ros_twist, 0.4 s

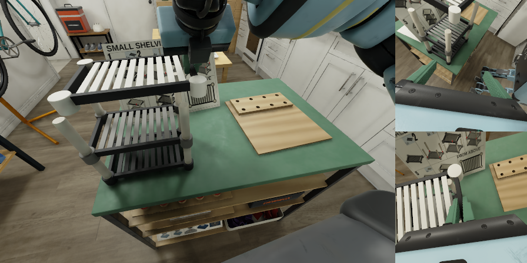R 540 -109 294, 57 -5 -82, -9 -100 1, 9. L 399 274 269, 22 -72 -66, -96 -29 -1, 110. Base. Head -17 46. Camera 215 -23 436, 66 -20 -72, -29 -96 0

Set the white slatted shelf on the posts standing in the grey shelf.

right_twist: {linear: {x: 0.001, y: 0.026, z: -0.005}, angular: {x: 0.00, y: 0.00, z: 0.00}}
right_gripper: {position: 0.000}
left_twist: {linear: {x: 0.000, y: 0.000, z: 0.000}, angular: {x: 0.00, y: 0.00, z: 0.00}}
left_gripper: {position: 0.110}
cmd_vel: {linear: {x: 0.000, y: 0.000}, angular: {z: 0.000}}
head: {pan: 0.00, tilt: 0.00}
